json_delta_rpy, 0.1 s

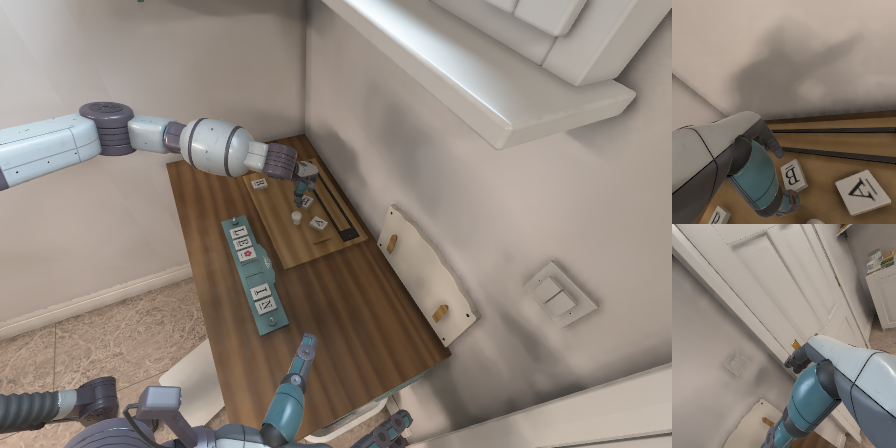R 679 -275 423, 80 46 -40, 46 -88 -10, 119, tips 21 -14 152, 30 130 154, 6 130 155. L 874 373 54, -1 1 -100, -76 -65 0, 38, tips 21 -18 153, 21 -98 155, 9 -54 92. Base. Camera 590 -336 855, 32 54 -78, 91 -41 9

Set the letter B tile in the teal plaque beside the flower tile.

{"left": {"position": {"x": 0.8, "y": 0.0, "z": -6.0}, "rotation": {"roll": 0.0, "pitch": 0.0, "yaw": -0.5}, "grip": 0.31, "thumb": {"thumb_x": 0.0, "thumb_y": -1.1, "thumb_z": 0.0}, "index": {"index_x": 0.0, "index_y": 1.1, "index_z": 0.0}}}
